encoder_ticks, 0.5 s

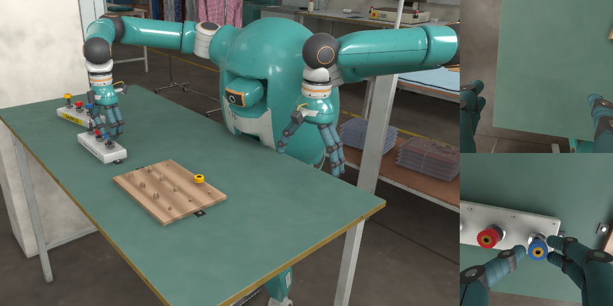R joints 103 68 -75 101 97 -87 -39, 506 -208 78, 0 0 -100, -10 100 0, 26, tips 0 -22 145, 12 21 147, -12 21 147. L joints 86 110 -56 128 -70 87 -48, 352 361 139, 0 0 -100, 0 -100 0, 126, tips 0 75 145, 12 -74 147, -12 -74 147. Torso joints 429. Camera 1068 763 531, -67 -60 -43, -67 74 2
3218,2821,1191,3201,3152,1062,1601,26,0,-22,145,12,21,147,-12,21,147,3027,3303,1410,3509,1247,3033,1507,126,0,75,145,12,-74,147,-12,-74,147,429

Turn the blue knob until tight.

3204,2817,1215,3201,3141,1051,886,26,0,-22,145,12,21,147,-12,20,147,3028,3304,1411,3509,1248,3034,1507,126,0,75,145,12,-74,147,-12,-74,147,428
